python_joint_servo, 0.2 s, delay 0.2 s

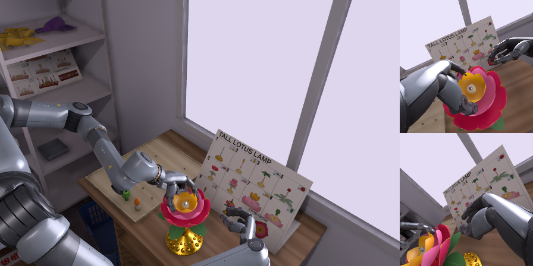R joints 20 36 11 65 108 -76 -2, 603 -316 186, -10 96 -24, 99 10 0, 12, tips 17 32 123, 25 61 124, 6 61 124, -13 40 67. L joints 66 15 -80 98 24 -81 113, 512 -194 207, 6 -30 -95, -99 -12 -2, 50, tips 17 -5 123, 28 -97 125, 6 -44 65, -13 -41 58. Torso joints 761. Base. Camera 66 -761 1034, 53 60 -60, 77 -64 5
right.servo_j([0.346, 0.634, 0.184, 1.136, 1.884, -1.326, -0.032])
right.gripper.move(0.012)
right.move_thumb(0.017, 0.032, 0.123)
right.move_index(0.025, 0.061, 0.124)
right.move_middle(0.006, 0.061, 0.124)
right.move_ring(-0.013, 0.040, 0.067)
left.servo_j([1.156, 0.265, -1.395, 1.714, 0.422, -1.415, 1.972])
left.gripper.move(0.050)
left.move_thumb(0.017, -0.005, 0.123)
left.move_index(0.028, -0.097, 0.125)
left.move_middle(0.006, -0.044, 0.065)
left.move_ring(-0.013, -0.041, 0.058)
torso.move(0.761)
base.move(0.000, 0.000, 0.000)

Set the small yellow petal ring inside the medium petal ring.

right.servo_j([0.345, 0.634, 0.184, 1.137, 1.884, -1.326, -0.032])
right.move_index(0.024, 0.061, 0.125)
right.move_middle(0.006, 0.061, 0.125)
right.move_ring(-0.013, 0.040, 0.066)
left.gripper.move(0.055)
left.move_thumb(0.017, -0.001, 0.124)
left.move_index(0.028, -0.101, 0.126)
